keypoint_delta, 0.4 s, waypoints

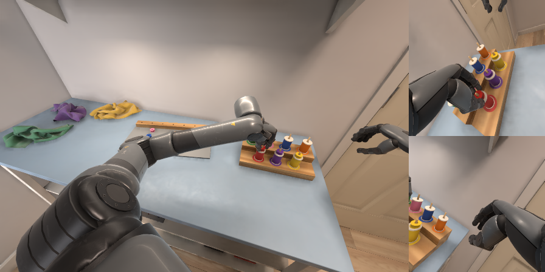R 525 368 396, -18 87 47, 7 -46 88, 23, tips 17 27 123, 25 66 125, 6 66 125, -14 67 121. L 234 445 466, 3 100 -1, -85 2 -53, 19, tips 16 -28 124, 25 -63 125, 6 -63 125, -13 -41 61. Base. Head 41 40. Camera 547, 0 64 77, 100 0 0

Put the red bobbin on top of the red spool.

R500500500499502496500498504t500500500i500500500m500500500r499500500 L500501500496501498504500503t500501500i500498500m500498500r500500500 B500500500 E500500
